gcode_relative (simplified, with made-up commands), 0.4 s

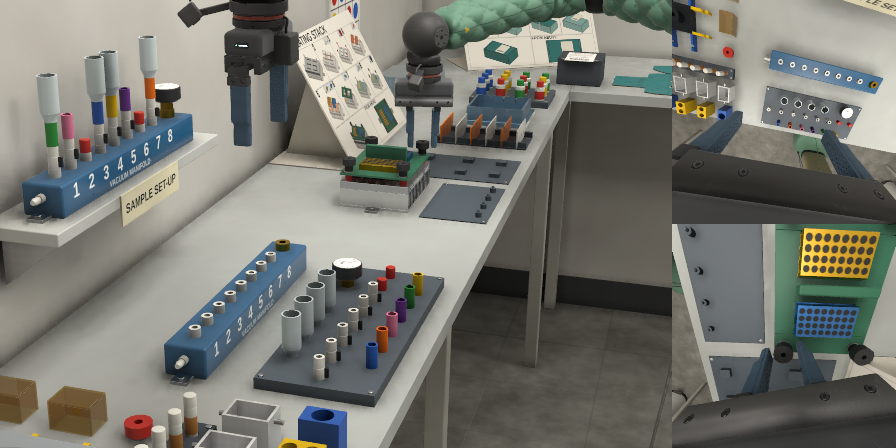R 682 -263 92, 0 0 -100, 96 27 0, 34. L 692 556 328, 0 0 -100, 0 -100 0, 110. Base. Camera 195 1803 678, 29 -90 -34, -95 -31 0

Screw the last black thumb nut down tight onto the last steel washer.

T1 G91 G1 X-0.5 Y0.1 Z-0.2 A0.1 B0.4 C47.0 S34.2
